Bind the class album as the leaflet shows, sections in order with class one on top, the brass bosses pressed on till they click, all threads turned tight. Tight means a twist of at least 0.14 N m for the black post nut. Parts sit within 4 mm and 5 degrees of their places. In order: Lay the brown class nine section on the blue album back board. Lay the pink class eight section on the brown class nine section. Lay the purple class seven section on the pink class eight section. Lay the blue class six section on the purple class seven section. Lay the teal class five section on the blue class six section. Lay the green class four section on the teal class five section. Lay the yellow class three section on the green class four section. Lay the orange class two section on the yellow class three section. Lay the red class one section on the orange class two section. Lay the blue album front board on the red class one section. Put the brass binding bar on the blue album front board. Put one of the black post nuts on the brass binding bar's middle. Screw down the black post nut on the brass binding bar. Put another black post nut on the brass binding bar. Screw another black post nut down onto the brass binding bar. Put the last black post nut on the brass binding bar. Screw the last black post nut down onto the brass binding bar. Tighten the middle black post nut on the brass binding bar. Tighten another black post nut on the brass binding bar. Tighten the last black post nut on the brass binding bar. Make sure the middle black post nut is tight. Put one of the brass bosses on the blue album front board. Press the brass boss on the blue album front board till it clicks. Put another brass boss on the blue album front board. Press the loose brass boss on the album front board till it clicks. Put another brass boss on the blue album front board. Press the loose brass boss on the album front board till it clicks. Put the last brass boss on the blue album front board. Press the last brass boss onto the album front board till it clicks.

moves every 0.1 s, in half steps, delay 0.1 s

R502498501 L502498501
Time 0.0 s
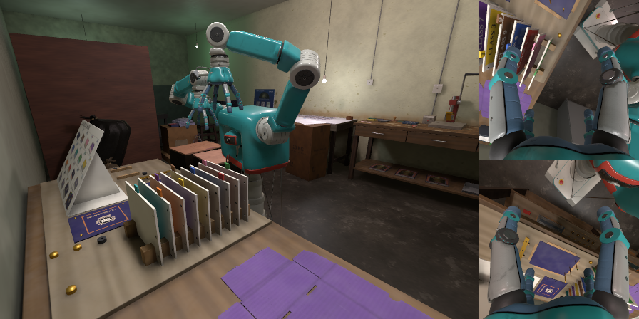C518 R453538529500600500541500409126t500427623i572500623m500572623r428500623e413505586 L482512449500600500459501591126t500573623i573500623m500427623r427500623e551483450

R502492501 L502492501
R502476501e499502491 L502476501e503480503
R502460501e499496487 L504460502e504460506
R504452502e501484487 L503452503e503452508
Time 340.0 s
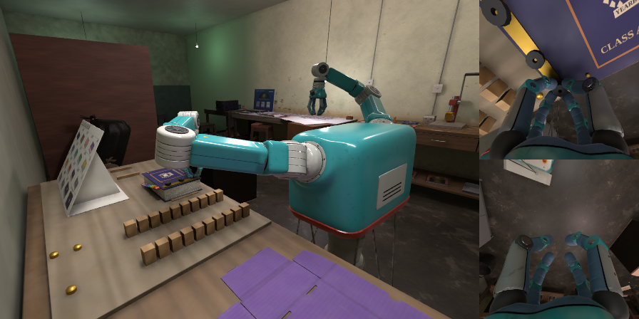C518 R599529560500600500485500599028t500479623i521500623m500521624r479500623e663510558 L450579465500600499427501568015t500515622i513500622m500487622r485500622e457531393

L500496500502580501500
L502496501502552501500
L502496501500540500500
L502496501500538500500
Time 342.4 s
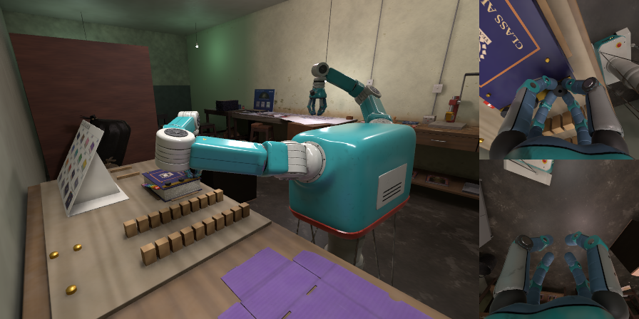C518 R599530560500600500485500599028t500479623i521500623m500521624r479500623e663510558 L450579465500600499558501581015t500515622i513500622m500487622r485500622e456533394

L503496499500514500500
L501496498500514500500
L501496498500514500500
L503496499500514500500
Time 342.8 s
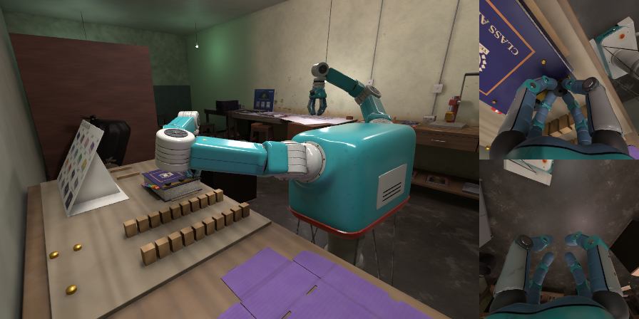C518 R599530560500600500485500599028t500479623i521500623m500521624r479500623e663510558 L450579465500600499567501574015t500515622i513500622m500487622r485500622e456533394

L503496499500514500500
L501496498501514498500
L501496498501514498500
L503496499500514500500
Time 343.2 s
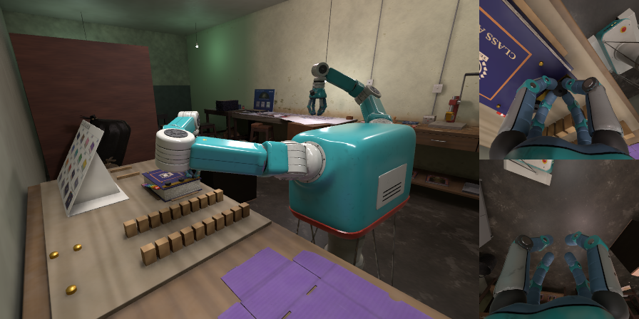C518 R599530560500600500485500599028t500479623i521500623m500521624r479500623e663510558 L450579465500600499574501568015t500515622i513500622m500487622r485500622e456533394

L503496499499514502500
L503496499500514500500
L503496499500514500500
L501496498500516500500
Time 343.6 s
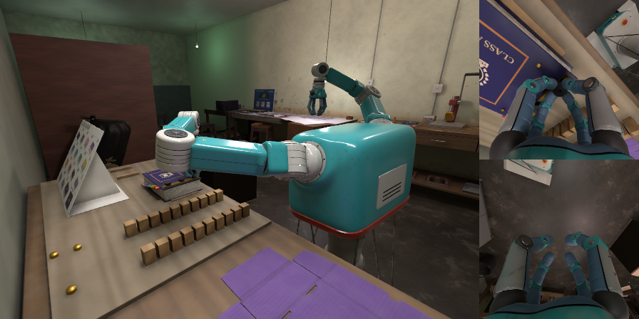C518 R599530560500600500485500599028t500479623i521500623m500521624r479500623e663510558 L450579465500600499579501561015t500515622i513500622m500487622r485500622e456533394

L503496499500516500500
L503496499500514500500
L501498498500496500500
hold
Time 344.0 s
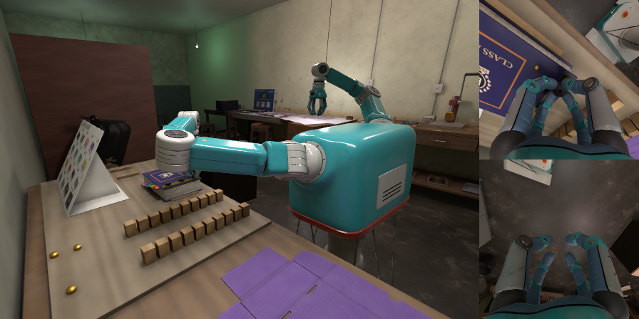C518 R599530560500600500485500599028t500479623i521500623m500521624r479500623e663510558 L450579465500600499585501553015t500515622i513500622m500486622r485500622e456533394

hold
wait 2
L501494498t500486493i480500488m499520488r520500488
L501492498500494500500t500499499i498500499m500502499r502500499
L501486498500456500500t500501500i501500500m500499500r499500500
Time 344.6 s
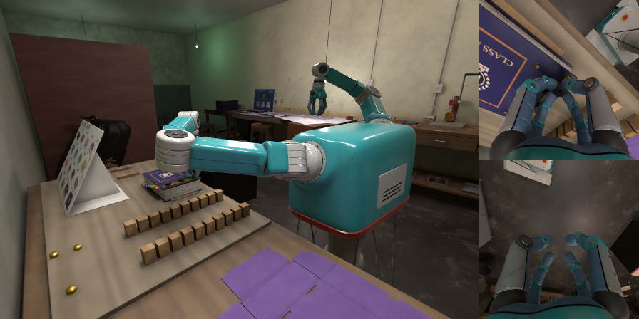C518 R599530560500600500485500599028t500479623i521500623m500521624r479500623e663510558 L450579465500600499582501557015t500515622i513500622m500486622r485500622e456533394

L501480498499416502500t500502500i502500500m500498500r498500500
L499474497499396502500t500503499i503500499m500497499r497500499
L496476494500392500500t500503500i506500500m500495500r497500500
L484484485500390500500t500503500m500495500
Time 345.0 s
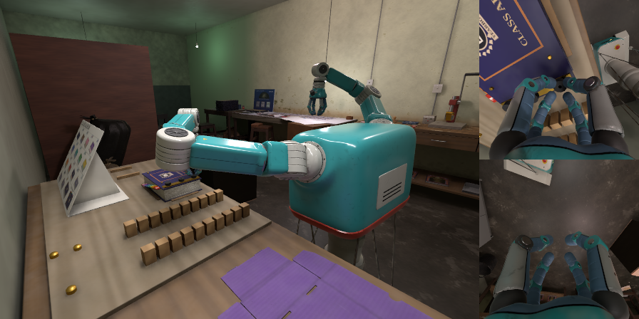C518 R599530560500600500485500599028t500479623i521500623m500521624r479500623e663510558 L450575465500600498543502590020t500518622i515500623m500484622r482500622e456532395

L475492477499390502500t500502501m500496501r498500501
L471496471499388502500r498500501
L467498469500388500500i501500501
L467498469500390500500t500501500i501500500
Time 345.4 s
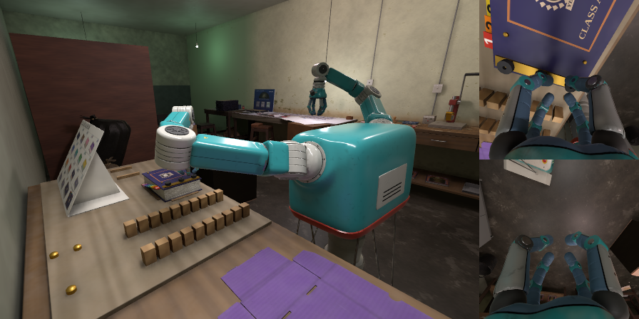C518 R599530560500600500485500599028t500479623i521500623m500521624r479500623e663510558 L445573461500600498464501593028t500521623i520500623m500479623r480500623e457531391

L467498469499390502500
L467498469499390502500e510484480
L468498472499390502500e509486482
L470496473500390500500
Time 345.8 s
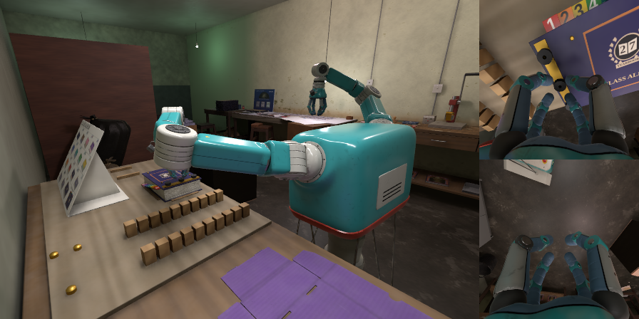C518 R599530560500600500485500599028t500479623i521500623m500521624r479500623e663510558 L438574454500600498407501538029t500522623i521500623m500479623r479500623e459528387

L472498473500390500500
L475498477499390502500
L480500481499390502500
L488508487500390500500
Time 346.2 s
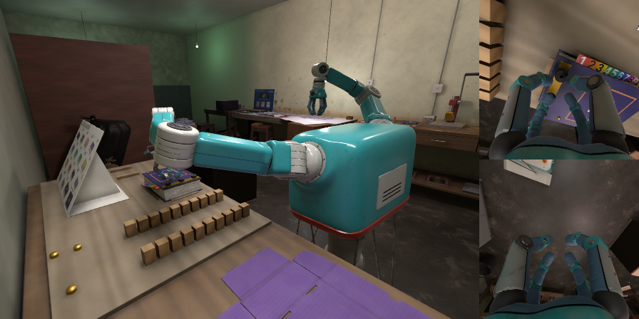C518 R599529560500600500485500599028t500479623i521500623m500521624r479500623e663510558 L432574449500600499409499458029t500522623i521500623m500479623r479500623e460527384

L496514494500390500500
L499512497500390500500
L500510500500396500500t500496500i496500500m500504500r504500500
L501508498500436500500m500505500r505500500
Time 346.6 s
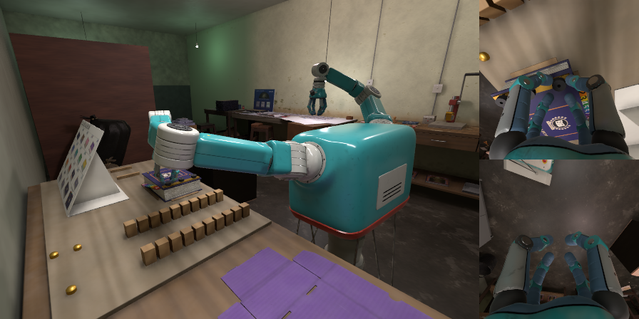C518 R599530560500600500485500599028t500479623i521500623m500521624r479500623e663510558 L430576448500600499469499405029t500522623i521500623m500479623r479500623e461528383

L503508499500476500500t500495500i495500500m500505500r505500500
Lt500495500i495500500m500505500r505500500
Lt500501500i495500500m500505500r505500500
Lt500501500i499500500m500505500r501500500
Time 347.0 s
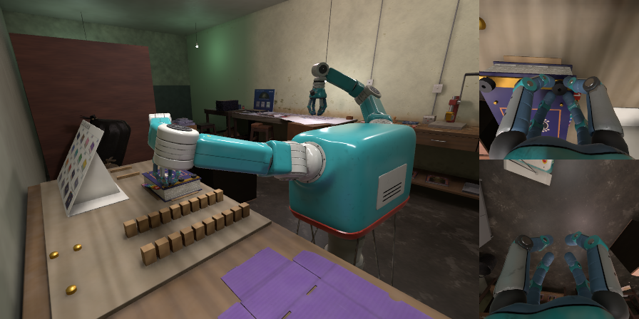C518 R599530560500600500485500599028t500479623i521500623m500521624r479500623e663510558 L430578447500600499498499400020t500517623i517500623m500484623r484500623e461528383

Lt500495498i495500497m500505497r505500497
Lt500488495i486500492m500513492r514500492
Lt500484492i479500487m500520487r522500487
L500496500499506502500t500481489i474500483m500526483r526500483
L500496500500540500500t500476484i467500476m500532475r533500475
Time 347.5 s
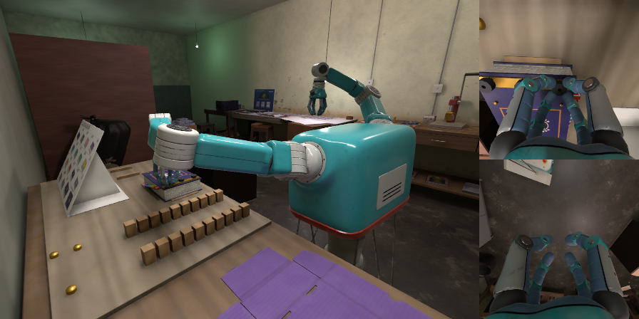C518 R599530560500600500485500599028t500479623i521500623m500521624r479500623e663510558 L430578447500600499497499400016t500516623i515500623m500486623r485500623e461528383

L502496501500576500500t500475483i466500474m500533473r533500474
L503496499502592501500m500532474
L503496499502596501500
L501496498500598500500
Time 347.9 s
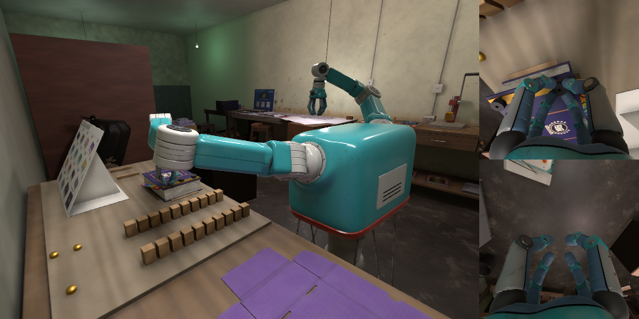C518 R599529560500600500485500599028t500479623i521500623m500521624r479500623e663510558 L430579447500600498454499411015t500515622i514500622m500487622r486500622e461528383

L501496498500598500500
L501496498500598500500e502492501
L501496498500592500500
L500494500500564500500
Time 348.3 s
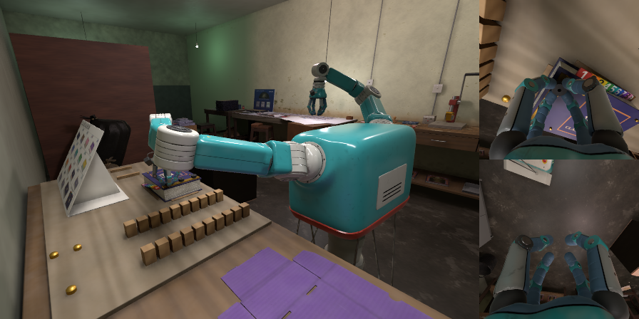C518 R599530560500600500485500599028t500479623i521500623m500521624r479500623e663510558 L430579447500600499407499463015t500515622i514500622m500487622r486500622e461528382

L500496500500532500500
L500496500500518500500
L500496500500514500500
L500496500500514500500
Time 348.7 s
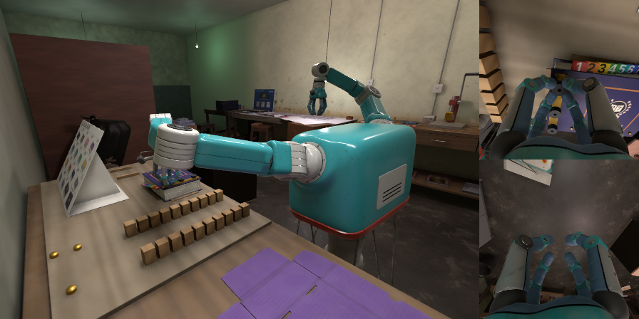C518 R599529560500600500485500599028t500479623i521500623m500521624r479500623e663510558 L430579447500600498400500495015t500515622i514500622m500487622r486500622e461528382

L500496500500514500500
L500496500502514501500
L500496500502514501500
L500496500500514500500i467499475r533499474
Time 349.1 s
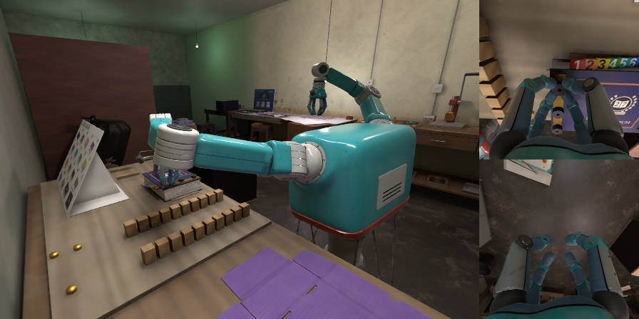C518 R599529560500600500485500599028t500479623i521500623m500521624r479500623e663510558 L430579447500600499400500505015t500515622i514500622m500487622r486500622e461528382

L500496500500514500500
L500494500500514500500i467499475r533499474
L500494500500514500500i467499475r533499474
L500496500500524500500t500475483i467499475r533499474
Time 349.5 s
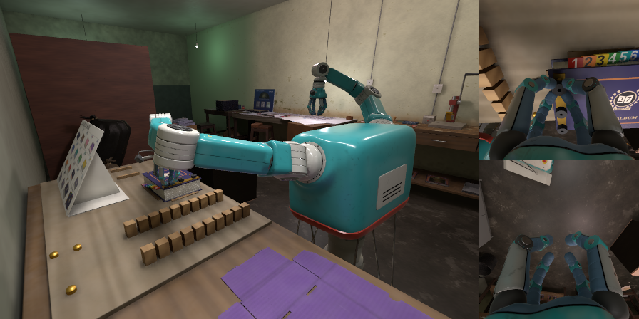C518 R599530560500600500485500599028t500479623i521500623m500521624r479500623e663510558 L430579447500600499401500515015t500515622i514500622m500487622r486500622e461528382

L501496498500534500500i467498475r533498474
L501496498500540500500i467498475r533498474
L501496498500540500500i467498475r533498474
L501494498500540500500i467498475r533498474
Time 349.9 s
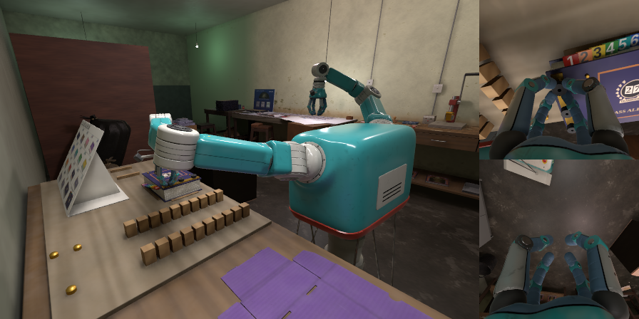C518 R599530560500600500485500599028t500479623i521500623m500521624r479500623e663510558 L430579447500600498407500536015t500515622i514500622m500487622r486500622e461528382

L501494498500542500500i467498475r533498474
L500496500500542500500i467498475r533498474
L501496498500538500500i467498475r533498474
L501494498502528501500i467498475r533498474
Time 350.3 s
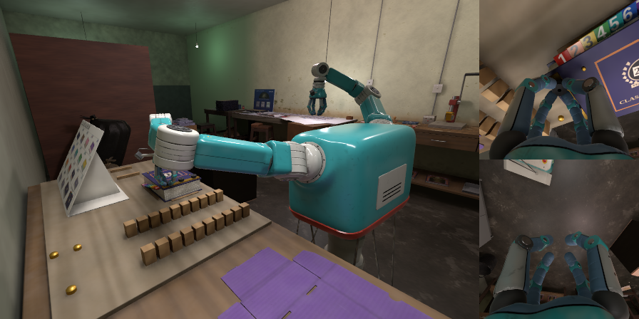C518 R599530560500600500485500599028t500479623i521500623m500521624r479500623e663510558 L430579447500600498421501562015t500515622i514500622m500487622r486500622e461528382

L500496500500520500500i467498475r533498474
L502496501500516500500i467498475r533498474
L501496498500494500500i467498475r533498474
Li467498475m500532475r533498475
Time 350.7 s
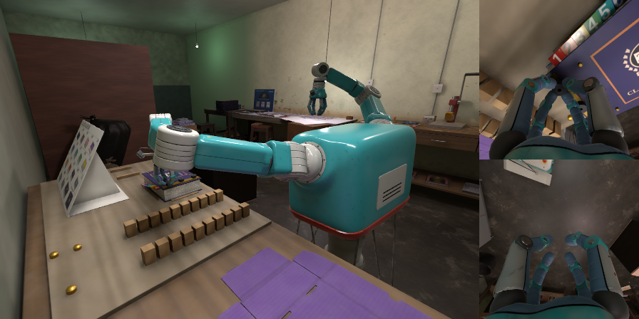C518 R599529560500600500485500599028t500479623i521500623m500521624r479500623e663510558 L430579447500600498432501573015t500515622i515500622m500487622r486500622e461529382

Li467498475r533498475
Li467497475r533497474
Li467497475r533497474
Lt500485492i480498488m500520488r521498488
L501494498t500499499i498500499m500502499r502500499
L501490498500484500500t500501500i501500500m500499500r499500500
L503482499502448501500t500502500i502500500m500498500r498500500
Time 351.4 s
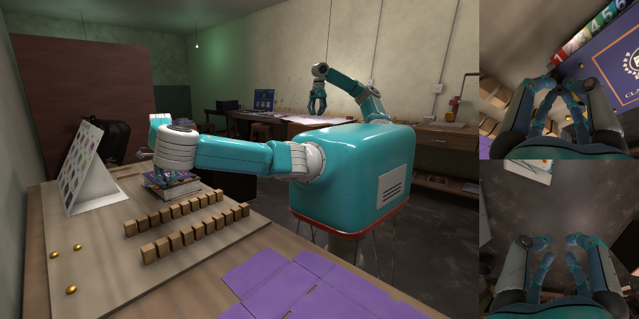C518 R599530560500600500485500599028t500479623i521500623m500521624r479500623e663510558 L430578447500600498428501569016t500516623i515500622m500486623r485500623e461528382

L506476502502418501500t500503499i503500499m500497499r498500499
L512474507500404500500t500503500i503500500m500496500r496500500
L519482516498404499500i504500500m500495500r496500500
L531490525500404500500i503500501m500496501r496500501
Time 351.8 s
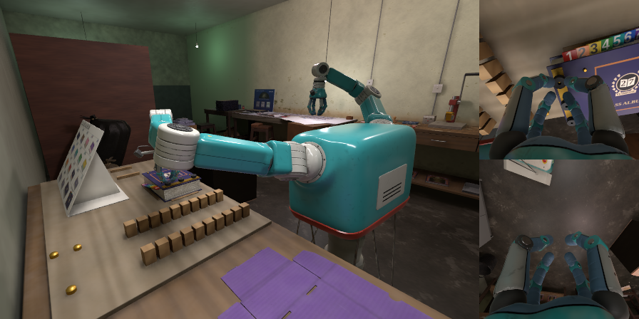C518 R599529560500600500485500599028t500479623i521500623m500521624r479500623e663510558 L431574448500600499403500524023t500520622i518500622m500483622r482500623e461528382

L536496528500404500500t500501500r498500500
L536498528500404500500m500498500
L530502523500402500500i501500500r499500500
L518508514500404500500m500499500
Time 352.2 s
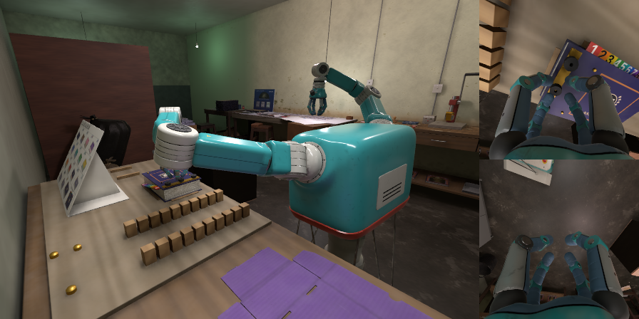C518 R599530560500600500485500599028t500479623i521500623m500521624r479500623e663510558 L438574454499600499411499455028t500521623i521500623m500479623r479500623e460528386

L510514506500404500500i501500500
L504516502500402500500e501498498
L502512501500420500500t500496500i496500500m500504500r505500500e502492501
L501508498500458500500e501498498
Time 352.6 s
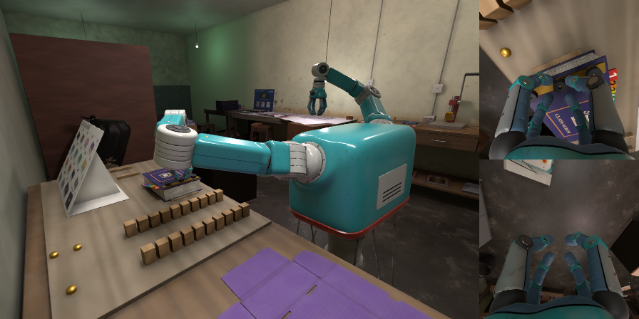C518 R599529560500600500485500599028t500479623i521500623m500521624r479500623e663510558 L440577456499600498462498407029t500521623i521500623m500479623r479500623e459529387

L501506498t500496501i495500500m500505500r505500500
L501502498t500496501i495500500m500505500r501500500
Lt500496500i495500500m500505500
Lt500495500i495500500m500500499
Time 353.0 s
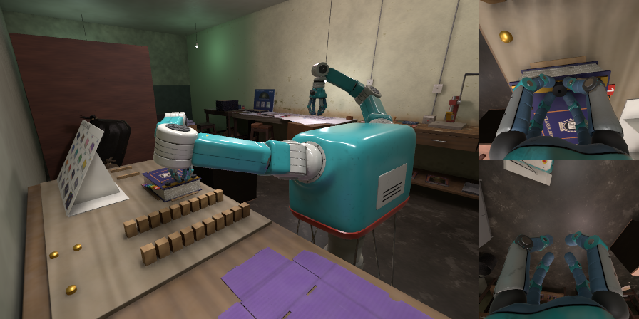C518 R599530560500600500485500599028t500479623i521500623m500521624r479500623e663510558 L440578456499600498480498402020t500516623i517500623m500483623r482500624e459529387

Lt500500499i495500500m500499500
Lt500494497i493500496m500509496r509500496
Lt500489494i487500492m500518492r516500492
L500498500500508500500t500484492i480500487m500524487r523500488
L501496498500522500500t500481489i476500484m500527483r526500484
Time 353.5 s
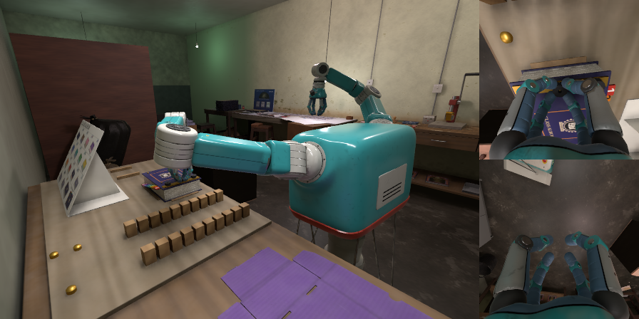C518 R599530560500600500485500599028t500479623i521500623m500521624r479500623e663510558 L440578456500600498479498402016t500514623i513500623m500485623r483500623e459529387

L499496497502534501500i476500484r526500484
L498496499502538501500t500481488i475500483m500528482r528500482
L500496500500540500500t500479486i472500479m500532477r531500478
L499496502500542500500t500478484i470500476m500535473r534500474
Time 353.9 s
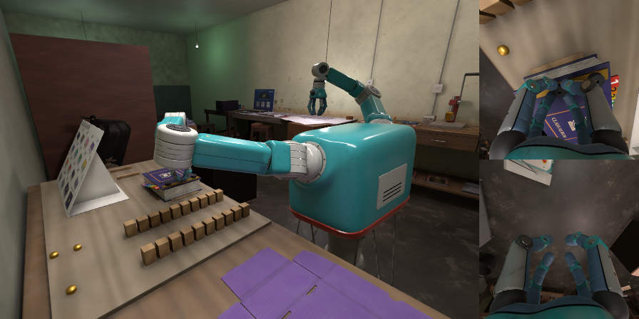C518 R599529560500600500485500599028t500479623i521500623m500521624r479500623e663510558 L440578455499600499457499410015t500513622i512500622m500484623r483500623e459529386

L499496502500536500500t500477483i470500475m500536471r536500472
L499496502500526500500i470500476m499536472r536500473
L500496500500518500500m499535472r535500474
L501498498500500500500
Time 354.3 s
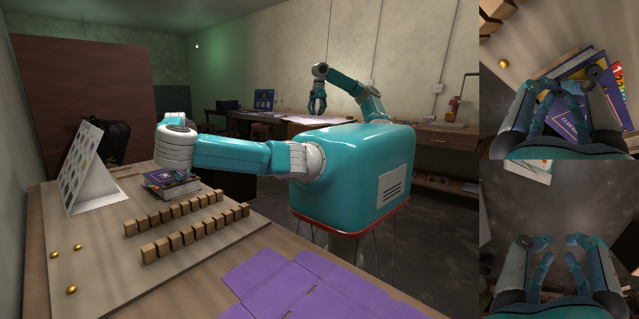C518 R599529560500600500485500599028t500479623i521500623m500521624r479500623e663510558 L440578456500600498438498422015t500513622i512500622m500485623r484500622e459529387

hold
hold
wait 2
L500498500500504500500
L500496500500512500500
